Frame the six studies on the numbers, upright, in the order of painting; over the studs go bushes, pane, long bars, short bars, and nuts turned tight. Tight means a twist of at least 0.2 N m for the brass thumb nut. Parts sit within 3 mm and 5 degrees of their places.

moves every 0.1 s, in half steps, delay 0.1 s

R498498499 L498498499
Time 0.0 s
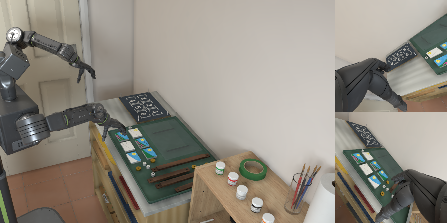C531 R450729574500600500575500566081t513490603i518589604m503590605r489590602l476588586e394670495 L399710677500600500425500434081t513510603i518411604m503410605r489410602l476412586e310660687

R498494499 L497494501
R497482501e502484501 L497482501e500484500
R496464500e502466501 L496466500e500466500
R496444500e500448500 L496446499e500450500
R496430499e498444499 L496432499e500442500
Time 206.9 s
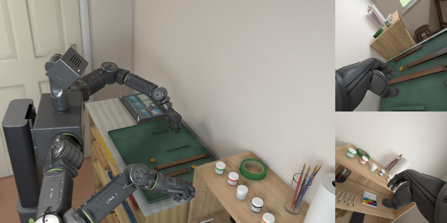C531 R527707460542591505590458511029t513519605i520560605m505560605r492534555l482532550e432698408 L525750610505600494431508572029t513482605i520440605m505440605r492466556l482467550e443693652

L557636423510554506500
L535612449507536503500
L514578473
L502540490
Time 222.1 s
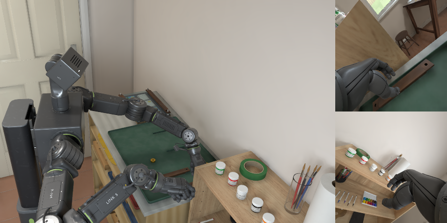C531 R527707460542591505590458511029t513519605i520560605m505560605r492534555l482532550e432698408 L549772558500600500450500587028t512481604i521440606m505440605r492466555l482468550e473711606

hold
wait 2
L496498505
L495498507
hold
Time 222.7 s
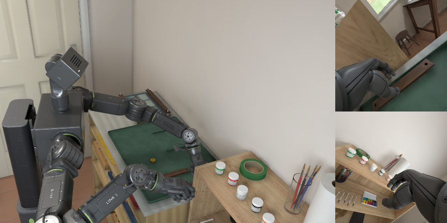C531 R527707460542591505590458511029t513519605i520560605m505560605r492534555l482532550e432698408 L549772558500600501450500587028t512481604i521440606m505440605r492466555l482468550e473711607

hold
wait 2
L498506499
L496514499
L496526499
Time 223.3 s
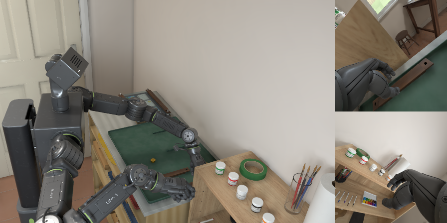C531 R527707460542591505590458511029t513519605i520560605m505560605r492534555l482532550e432698408 L549773559500600501450500587028t512481604i521440606m505440605r492466555l482468550e473712606

L497534501
L497534501
L497530503
L494518504
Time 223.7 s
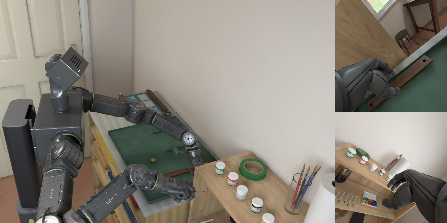C531 R527707460542591505590458511029t513519605i520560605m505560605r492534555l482532550e432698408 L549778558500600500450500587028t512481604i521440606m505440605r492466555l482468550e472715604

L493510508
L491504514
L487502517i499500500
L487500518
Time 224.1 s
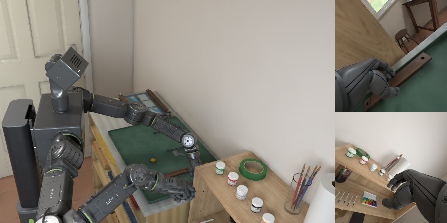C531 R527707460542591505590458511029t513519605i520560605m505560605r492534555l482532550e432698408 L549780559500600500450500587028t512481604i521440606m505440605r492466555l482468550e472716605

L487500518
L491498514
hold
hold
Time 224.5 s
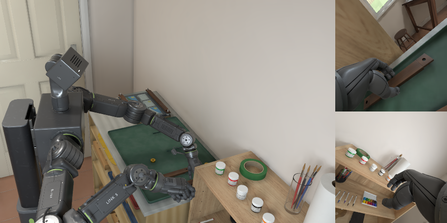C531 R527707460542591505590458511029t513519605i520560605m505560605r492534555l482532550e432698408 L547780562500600501450500587028t512481604i520440606m505440605r492466555l482468550e471716608

L497498503
hold
hold
L500502500500506500500
L501506498500512500500
